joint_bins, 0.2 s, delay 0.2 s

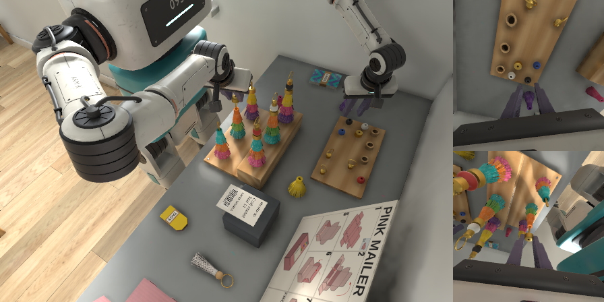R joints 99 29 -106 131 -89 46 -5, 257 40 192, -13 48 -86, -97 -26 0, 23. L joints 87 22 -114 56 95 -81 -26, 556 264 66, -13 22 -97, -87 -50 0, 33. Torso joints 404. Base. Camera 610 -468 773, -37 46 -81, 84 54 -8

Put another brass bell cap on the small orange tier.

122 127 123 126 119 125 129 42 122 125 128 122 126 131 126 65 128 128 128 128
